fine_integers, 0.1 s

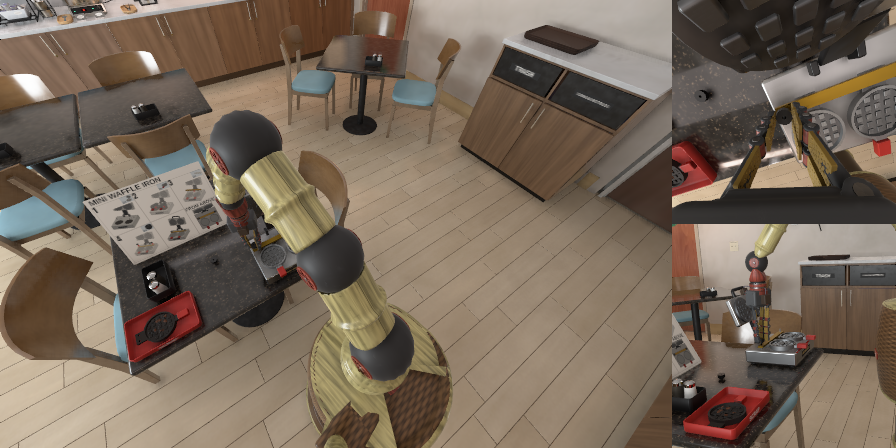R 632 -5 874, 1 0 -100, -53 -85 0, 24. Camera 31 139 1732, 41 -42 -81, -71 -70 0
63238,-489,87388,-30206,8593,-93,2446

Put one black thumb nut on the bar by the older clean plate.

63278,-492,86815,-30197,8592,-111,1519
